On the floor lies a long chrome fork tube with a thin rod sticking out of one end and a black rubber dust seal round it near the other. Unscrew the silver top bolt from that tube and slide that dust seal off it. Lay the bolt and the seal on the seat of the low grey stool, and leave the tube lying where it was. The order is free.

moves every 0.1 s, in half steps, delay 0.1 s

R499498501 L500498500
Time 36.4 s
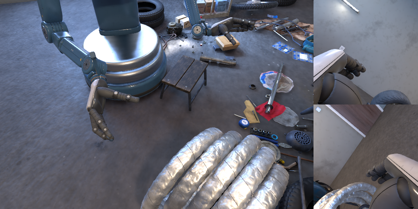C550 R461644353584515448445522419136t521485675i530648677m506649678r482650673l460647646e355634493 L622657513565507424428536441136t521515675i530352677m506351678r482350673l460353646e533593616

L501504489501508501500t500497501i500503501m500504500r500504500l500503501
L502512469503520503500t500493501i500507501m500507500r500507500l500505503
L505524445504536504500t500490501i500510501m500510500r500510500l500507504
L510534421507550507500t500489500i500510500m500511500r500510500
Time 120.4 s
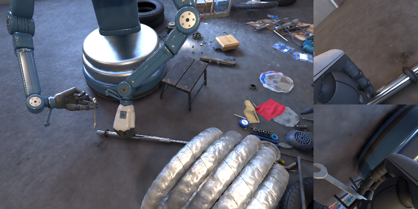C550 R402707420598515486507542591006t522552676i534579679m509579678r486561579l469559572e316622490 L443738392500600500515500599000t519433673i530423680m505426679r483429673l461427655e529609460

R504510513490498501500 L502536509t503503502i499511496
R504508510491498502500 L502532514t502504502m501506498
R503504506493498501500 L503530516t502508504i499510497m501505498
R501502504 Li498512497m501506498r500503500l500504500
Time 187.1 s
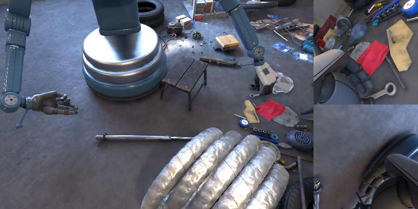C550 R377705409596526489494556583025t521543676i534589678m509590678r486557594l470555584e312620491 L666740473522597507459503591019t521453676i534413678m509414677r486443593l470444585e583601543

L489482499503496500500
L486486496
L485490498504494502500e543446464
L486494505506494500500e539450457
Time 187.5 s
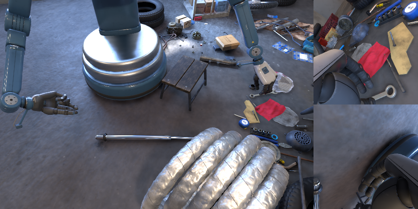C550 R377705410596526489494556583025t521543676i534589678m509590678r486557594l470555584e312620491 L664737472523597509456502590019t521454677i534413678m509413677r486443594l470444584e592591543

L495490512507492499500e535452458
L494492511506492500500e523466469
L488496505506492500500
L489494502507494499500
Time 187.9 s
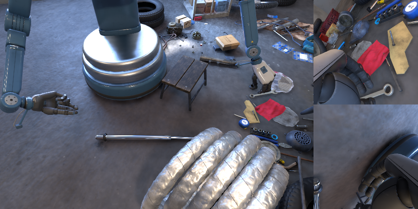C550 R377705410596526489494556583025t521543676i534589678m509590678r486557594l470555584e312620491 L661736474522597513451499587020t521454677i534413678m509413677r486443594l470444584e598582536

L489492499507494499500
L487494501506494500500
L479494503509488498500
L467490505513480496500
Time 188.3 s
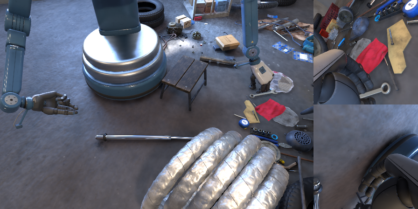C550 R377705410596526489494556583025t521543676i534589678m509590678r486557594l470555584e312620491 L658736475522596518447496585020t521454677i534413678m509413677r486443594l470444584e601578532

L454490506516476497500
L450488510520474495500
L447488510521472497500
L450488507520474498500
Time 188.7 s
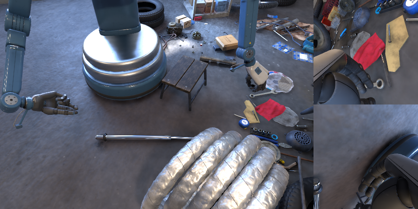C550 R377705410596526489494556583025t521543676i534589678m509590678r486557594l470555584e312620491 L650734478521593531434490574020t521454677i534413678m509413677r486443594l470444584e603573527

L459490505517478498500
L469494501514484498500
L479494500510488499500
L489496499
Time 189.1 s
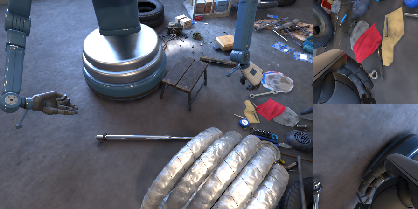C550 R377705410596526489494556583025t521543676i534589678m509590678r486557594l470555584e312620491 L641732480516588544422484561020t521454677i534413678m509413677r486443594l470444584e603573523

L496496498
hold
hold
hold
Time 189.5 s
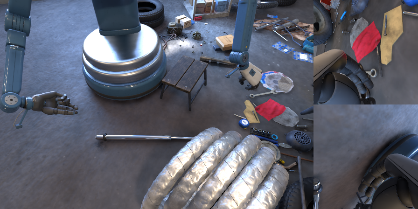C550 R377705410596526489494556583025t521543676i534589678m509590678r486557594l470555584e312620491 L640732480515587546421483558020t521454677i534413678m509413677r486443594l470444584e603573522

hold
Lt500504501i500495501m500498501
Lt500519503i500478504m500486503r500502511l501502504
Lt500538503i499459503m499469504r499497540l503506523
Lt501546500i498456500m497452502r495453573l498480559
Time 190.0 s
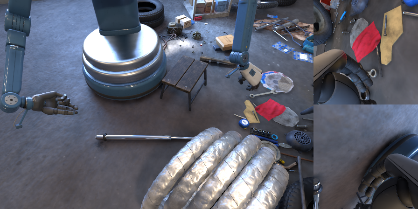C550 R377705410596526489494556583025t521543676i534589678m509590678r486557594l470555584e312620491 L640732480515587546421482558043t521465679i534398681m509405680r486445601l470446587e603573522

Lt501541496i496462495m497454498r494422566l490431563
Lt500526495i497478495r497424534l489412536
Lm499486497r501457505l491435503
Lr502479497l499473492
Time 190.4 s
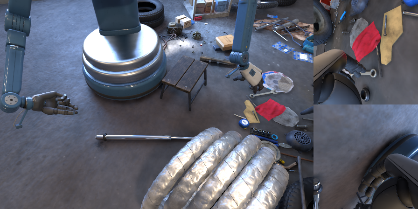C550 R377705410596526489494556583025t521543676i534589678m509590678r486557594l470555584e312620491 L640732480515587546421482558136t522513676i530353677m506354679r481367675l461371654e603573522

Lr501487498l500489494
hold
hold
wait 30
L500510506
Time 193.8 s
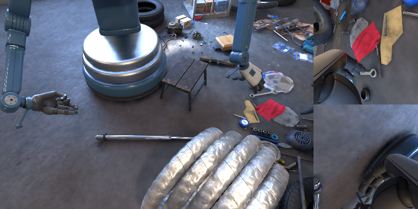C550 R377705410596526489494556583025t521543676i534589678m509590678r486557594l470555584e312620491 L640732480515587546421482558136t521515675i530352677m506351678r482351673l461357648e603573522

L499524511
L496538514
L498540513
L500532508
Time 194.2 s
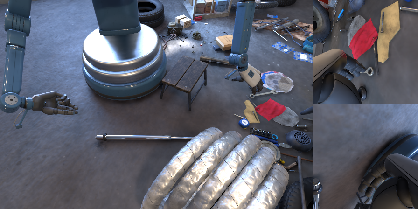C550 R377705410596526489494556583025t521543676i534589678m509590678r486557594l470555584e312620491 L640737482514587547421482558136t521516675i530352677m506351678r482351673l461357648e601577522

L500518503e488520487
L499510499
L500506500
hold
